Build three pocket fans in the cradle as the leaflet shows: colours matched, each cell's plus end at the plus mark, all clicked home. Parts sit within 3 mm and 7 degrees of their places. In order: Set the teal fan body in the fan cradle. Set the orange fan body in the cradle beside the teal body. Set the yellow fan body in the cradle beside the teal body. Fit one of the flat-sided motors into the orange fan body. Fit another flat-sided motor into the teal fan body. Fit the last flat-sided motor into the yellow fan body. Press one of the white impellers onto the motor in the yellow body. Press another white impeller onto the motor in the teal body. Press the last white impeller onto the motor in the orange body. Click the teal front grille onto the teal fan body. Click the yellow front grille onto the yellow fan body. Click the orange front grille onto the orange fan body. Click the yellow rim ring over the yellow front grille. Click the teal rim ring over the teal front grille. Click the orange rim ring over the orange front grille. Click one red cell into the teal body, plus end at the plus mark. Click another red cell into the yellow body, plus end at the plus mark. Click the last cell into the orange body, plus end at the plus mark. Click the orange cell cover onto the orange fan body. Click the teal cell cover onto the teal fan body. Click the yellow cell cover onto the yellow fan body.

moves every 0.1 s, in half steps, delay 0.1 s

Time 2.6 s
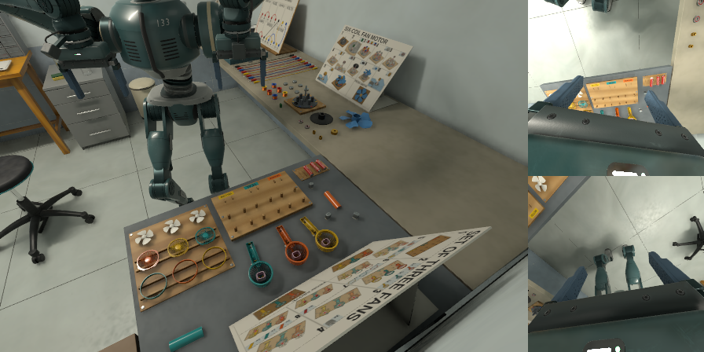C544 R386578415500600500400500491110e317519442 L483579425500600499600500510110e514518493

hold
B503500503
B511502511
B521504523
B532506534
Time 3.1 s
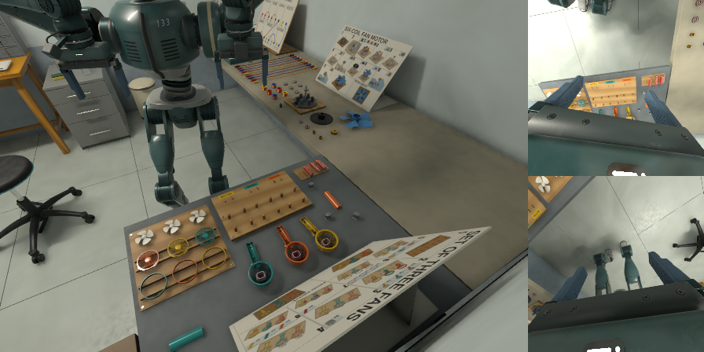C544 R391578411500600500401500487110e321519435 L487578424500600499599500513110e516518493

B541507544
B549509552
B555511559
B560512564
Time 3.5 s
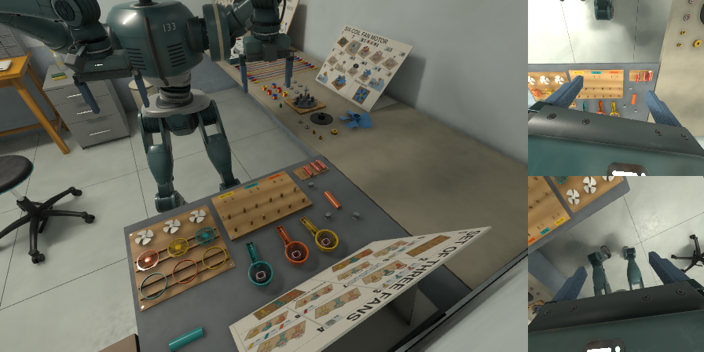C544 R414578391500600500404500472110e341519404 L507578419500600499596500529110e526518491

B563513568
B564514569
B564514569
B562513567
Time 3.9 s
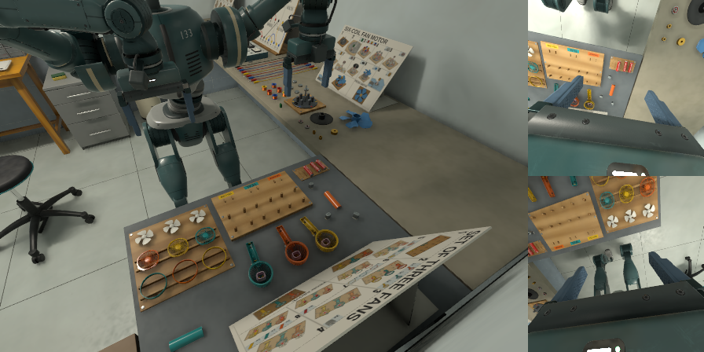C544 R445579373500600500411500455110e367519376 L532579417500600499589500546110e535518492

B558512563
B552510556
B545509549
B537507540
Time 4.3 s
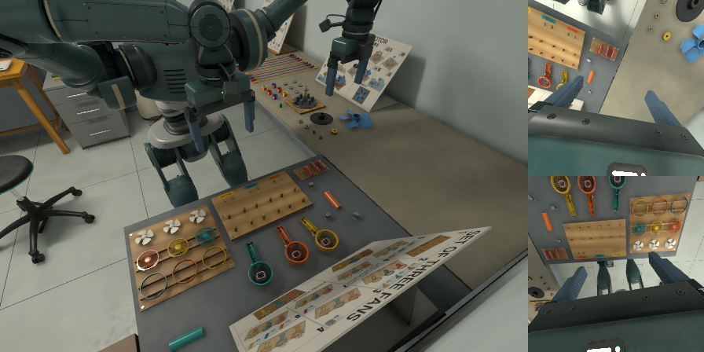C544 R483579359499600500422500438110e411519344 L559579420500600499578500563110e548518495

B528505531
B518503520
B508501508
hold
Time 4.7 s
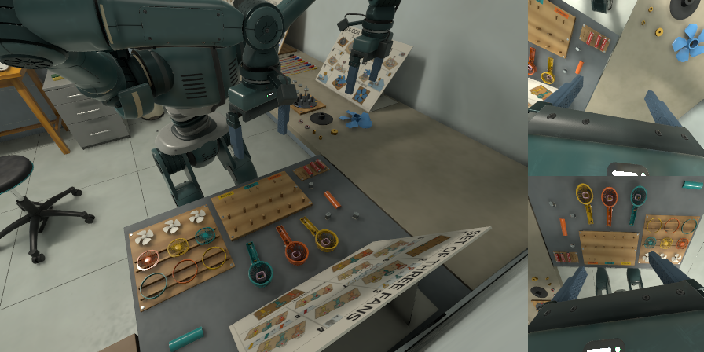C544 R496579357499600500426499433110e424519337 L568579423500600499574500568110e552518496

hold
hold
hold
hold
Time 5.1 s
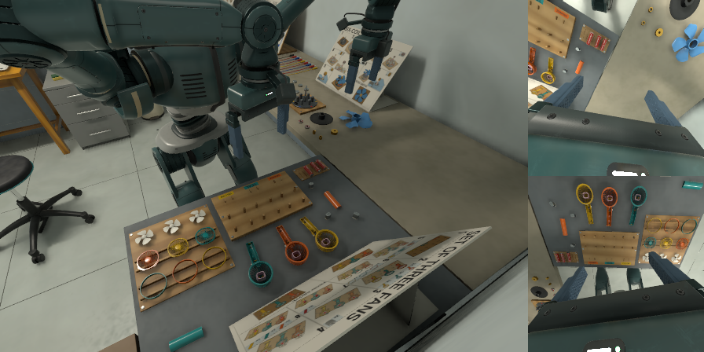C544 R496579357500600500426500433110e424519337 L567579423500600499574500568110e552518496

L500500500
L504502501498498501500
L509508501497496499500
L514512504496496499500
L516514505496494499500e499504511
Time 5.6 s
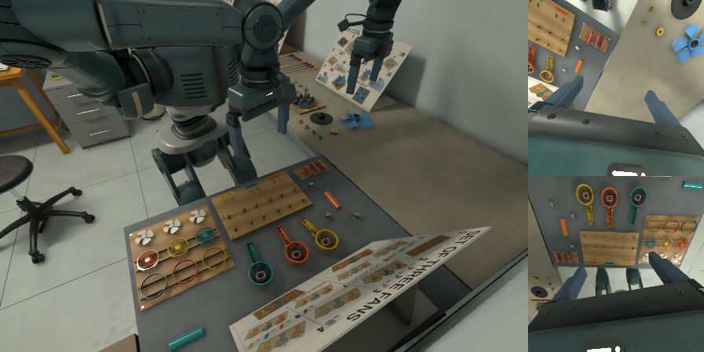C544 R496578357500600500426500433110e424519337 L568579423501600499573501569110e552518497

L521518508493492498500e497502511
L526522508491490499500e499508517
L529526511491488499500e500512519
L534530512491488499500e501514521
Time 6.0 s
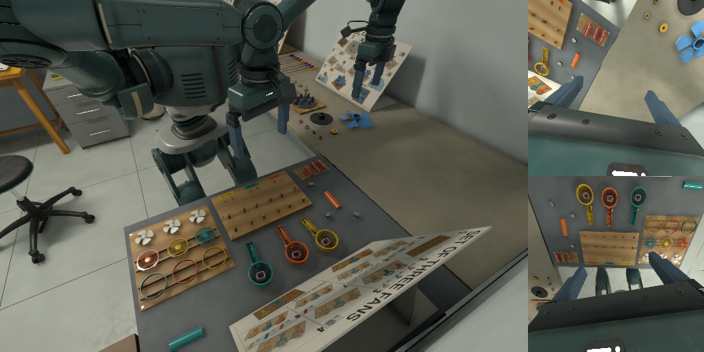C544 R496578357500600500426500433110e424519337 L573583424501600493569504573110e552520500

L534534514489486497500e501516523
L537540517489484497500e501518527
L538544519487484498500e501522527
L539550521487484498500e501524529
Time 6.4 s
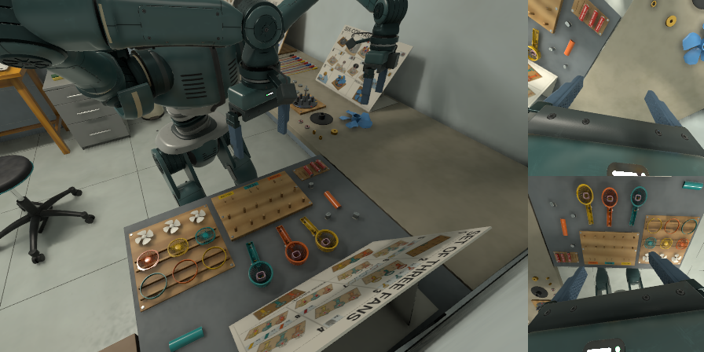C544 R496578357500600500426500433110e424519337 L582592428504599485559510580110e553525506

L537554522484484497500e499526530
L533560525484484497500e500530532
L530562526485484499500e500532532
L527568525483484499500e499534530
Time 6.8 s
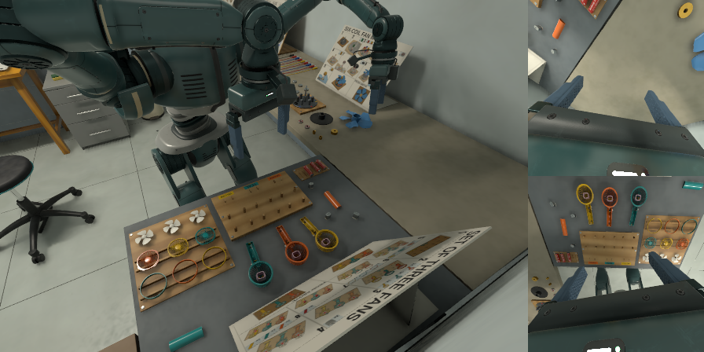C544 R496578357500600500426500433110e424519337 L588603433508597475551517584110e553530511

L522572522482486497500e499538530
L516570518480486498500e498544532
L513558506473486496500e495548535
L515536487468488492500e493554536
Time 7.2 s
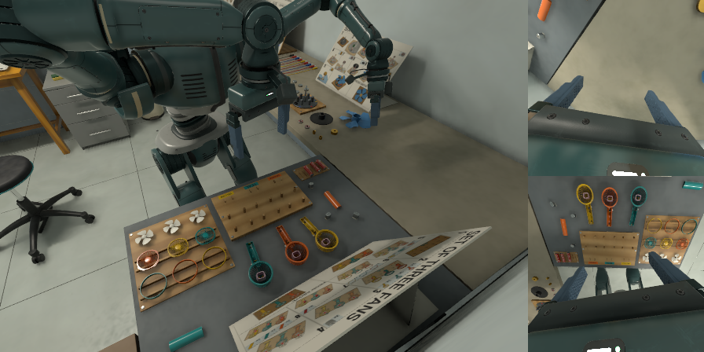C544 R496579357500600500426500433110e424519337 L593618438512592463542529586110e553538518

L515506463465492489500e495556529
L513484445462496487500e497558522
L508470434462498487500e501562515
L502460423460500488500e504562507
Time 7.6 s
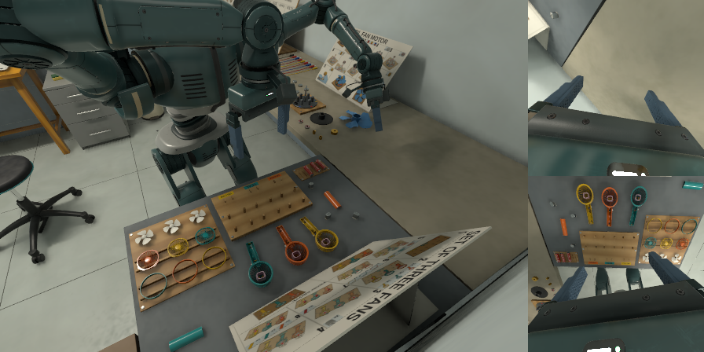C544 R496579357500600500426500433110e424519337 L596622431521578442539548578110e551551525

L495450415460504486500e509556497
L486440408458508487500
L479418398454516477500e518558477
L472372385451528449500e522552465
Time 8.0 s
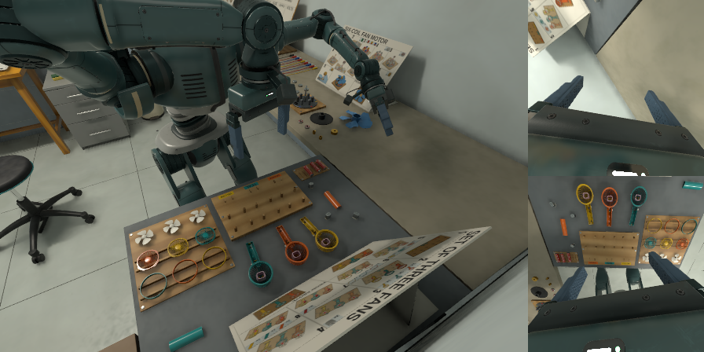C544 R496579357500600500426500433110e424519337 L595609409526550417549567556110e554568523

L463308382446538406500
L453272402445536373500
L445282436450524363500
L441330461459512377500
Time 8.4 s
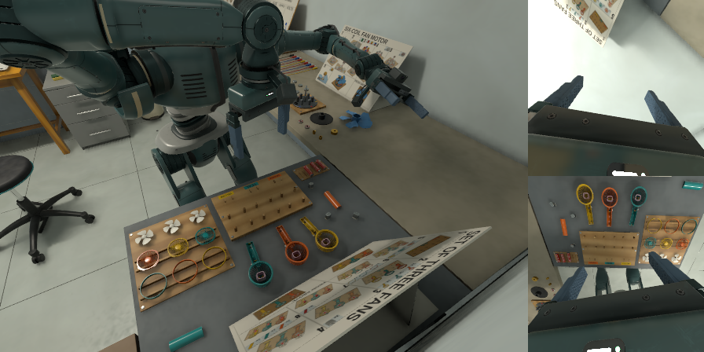C544 R496578357500600500426500433110e424519337 L586567386518497402596521517110e560576512

L447406467472508402500
L457490459489508428500
L463550451504510448500e515504461
L463578451511514458500e513502464
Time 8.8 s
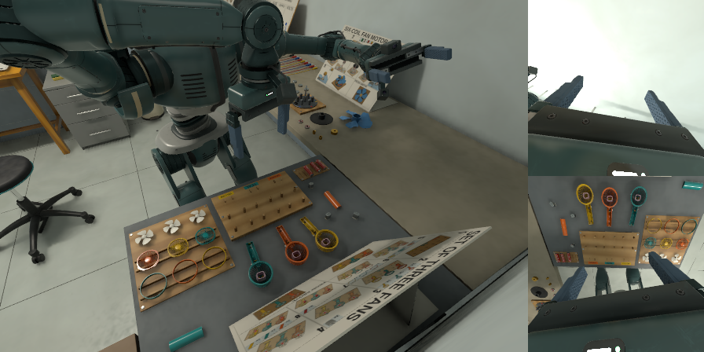C544 R496578357500600500426500433110e424519337 L574553377499475403590457510110e564578503

L458588455516518461500e513494464
L446588457518524460500e515488461
L428584461518530458500
L415578465515536457500
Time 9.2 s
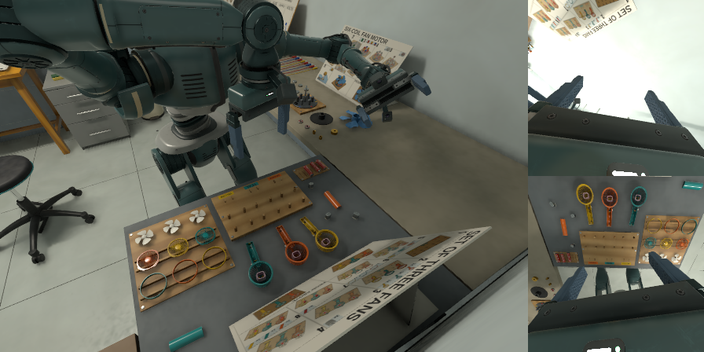C544 R496579357500600500426500433110e424519337 L565569368481488403575435493110e566577496

L408574471515540457500
L410576482520544458500
L420580495522544457500
L436584504523542454500
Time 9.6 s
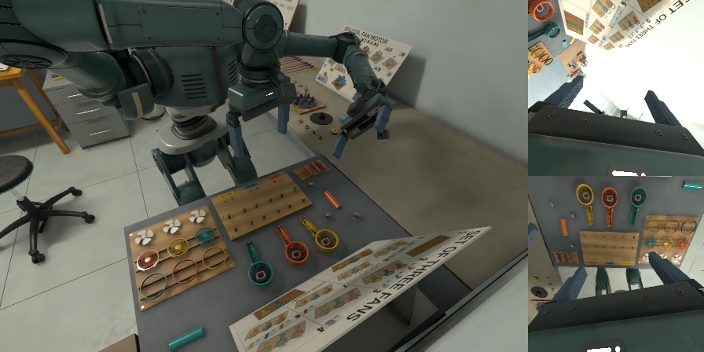C544 R496578357500600500426500433110e424519337 L543588361449515415539416462110e570570481

L454586515527538453500e504450450
Re500498500 L472584524529534453500e499444454
L494580532529532453500e497446459
L513576538529530454500e494448464
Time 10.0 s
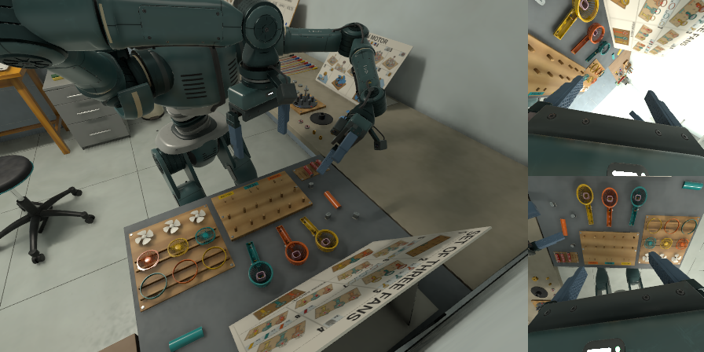C544 R496578357500600500426500433110e424519337 L535607365439550438495420440110e570559471

L530568541530526456500e492450463
L544556542528522457500e490452470
L554546543528518457500e489454472
L561536543528514459500e487456475
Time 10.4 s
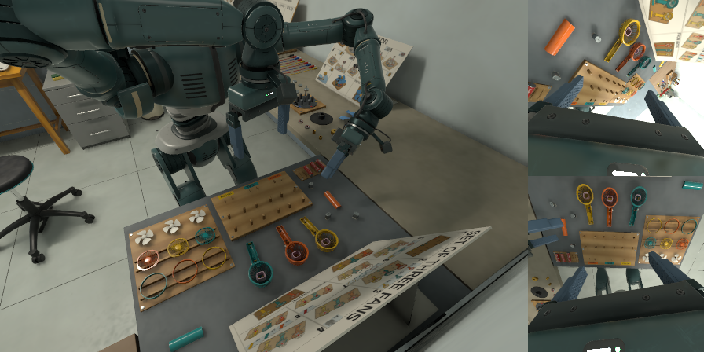C544 R496579357500600500426500433110e424519337 L541620373450577460463439430110e569551466

L564524542525512460500e487456479
L566516541523510463500e486460484
L565508537523506467500e487466485
L562500534520504470500e487468487
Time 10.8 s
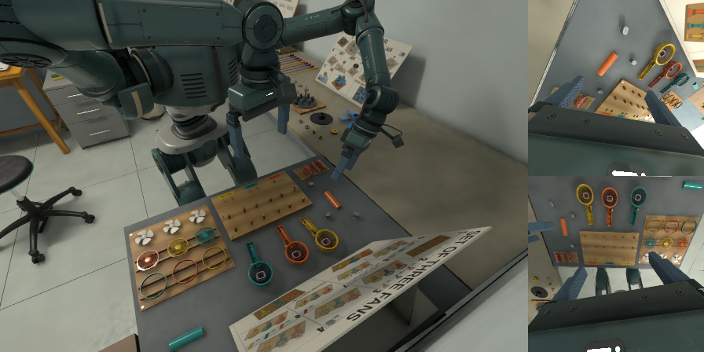C544 R496579357500600500426500433110e424519337 L555626383473594481442468425110e566542461

L556496530516504473500e488470489
L549494526514504479500e489476491
L541492522511502482500
L533492516510500486500
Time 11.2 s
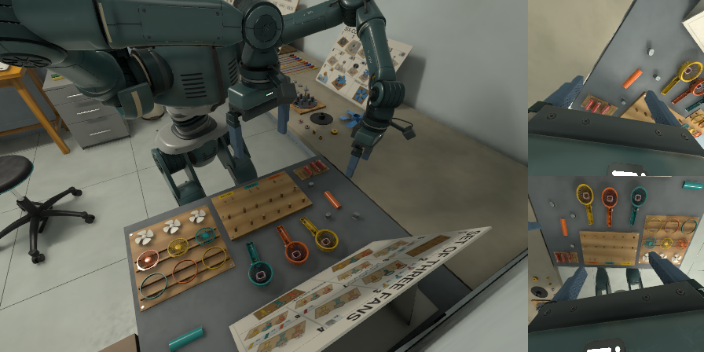C544 R496579357500600500426500433110e424519337 L568625390492600495436491424110e563536459

L523494511507502489500
L513498506
L505500503501500497500
hold
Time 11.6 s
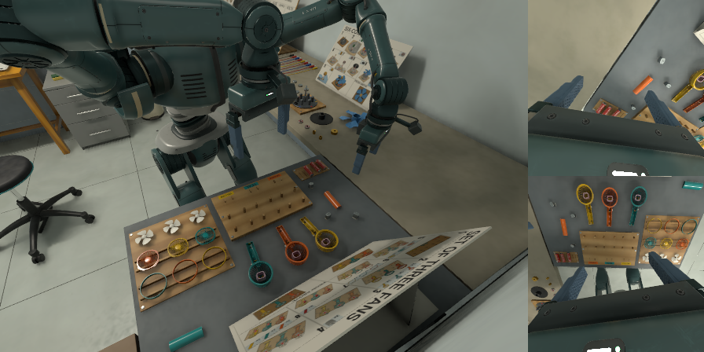C544 R496578357500600500426500433110e424519337 L573624393500600500435500424110e562534459

hold
R497520492500506500460
R494544483500510500460
R493562473500512500460
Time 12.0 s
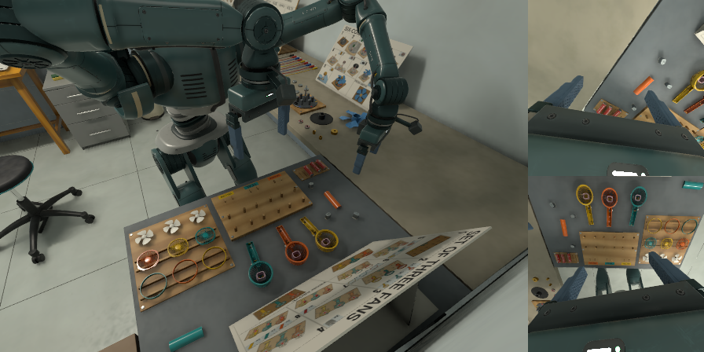C544 R495582356500600500424500435103e424521336 L573624393500600500435500424110e562534458

R492574469500512500460
R491584467500512500460e496530480
R490588463500514500460e496532480
R490588463500514500463e497536480
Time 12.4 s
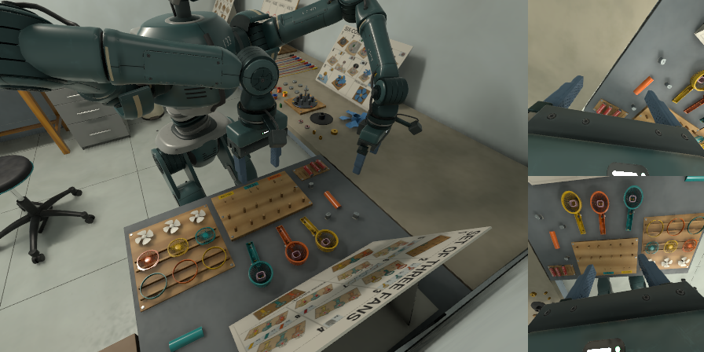C544 R494599349499600500418500443067e423528331 L573624393500600500435500424110e562534458

R490590463499512498500e500538481 L500500500
R490590463499512498500
R488590464500512500500
R490590463500512500500
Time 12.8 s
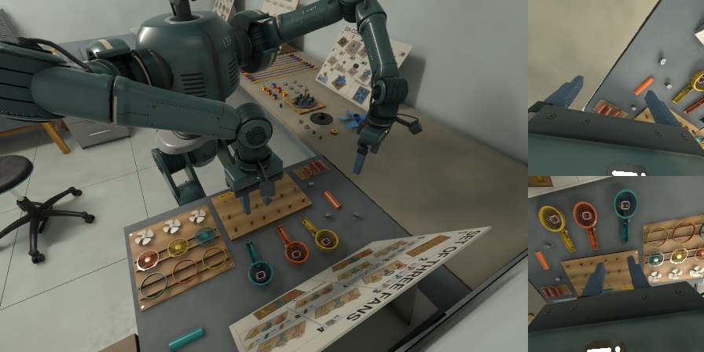C544 R492618341500600500413500451035e424537327 L573624393500600500435500424110e562534458

R492586465499512498500
R492576471499512498500e499556485
R493562479500512500500
R495544485500514500500
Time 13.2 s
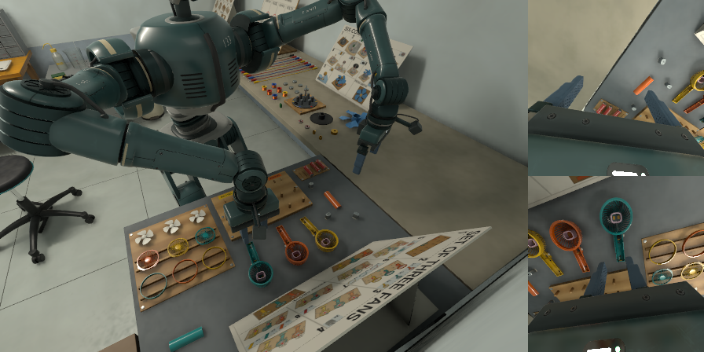C544 R490635334500600500409500458035e424546325 L573624393500600500435500424110e562534459

R497526492500512500500
R499514496500508500500
R501506497
R502502499
